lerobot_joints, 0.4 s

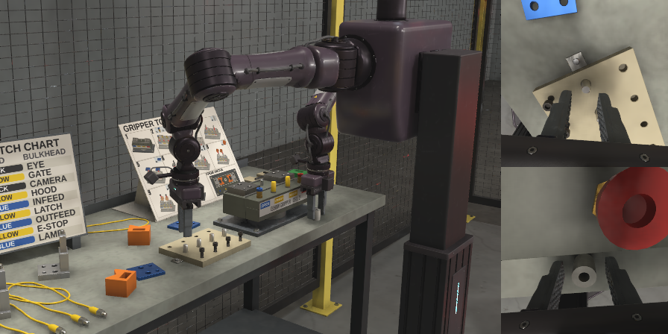R joints 86 25 -128 116 -54 -20 -5, 309 -102 9, 0 0 -100, 0 -100 0, 44. L joints 93 72 -120 107 -63 -7 4, 395 362 64, 0 0 -100, 87 -49 0, 28. Torso joints 845. Base. Camera -737 1559 657, 59 -76 -25, -79 -62 1
{"right_j1.pos": 86.3, "right_j2.pos": 25.2, "right_j3.pos": -128.5, "right_j4.pos": 115.7, "right_j5.pos": -53.9, "right_j6.pos": -19.7, "right_j7.pos": -4.7, "right_grip.pos": 40, "left_j1.pos": 92.8, "left_j2.pos": 71.7, "left_j3.pos": -120.3, "left_j4.pos": 106.9, "left_j5.pos": -63.0, "left_j6.pos": -7.1, "left_j7.pos": 3.9, "left_grip.pos": 25, "t1.pos": 845.4, "forward.pos": 0.0, "left.pos": 0.0, "turn_left.pos": 0.0}

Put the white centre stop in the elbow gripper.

{"right_j1.pos": 86.4, "right_j2.pos": 25.2, "right_j3.pos": -128.5, "right_j4.pos": 115.6, "right_j5.pos": -54.0, "right_j6.pos": -19.6, "right_j7.pos": -4.8, "right_grip.pos": 0, "left_j1.pos": 92.8, "left_j2.pos": 71.6, "left_j3.pos": -120.3, "left_j4.pos": 106.9, "left_j5.pos": -63.0, "left_j6.pos": -7.1, "left_j7.pos": 3.9, "left_grip.pos": 25, "t1.pos": 845.4, "forward.pos": -0.2, "left.pos": 0.0, "turn_left.pos": 0.0}
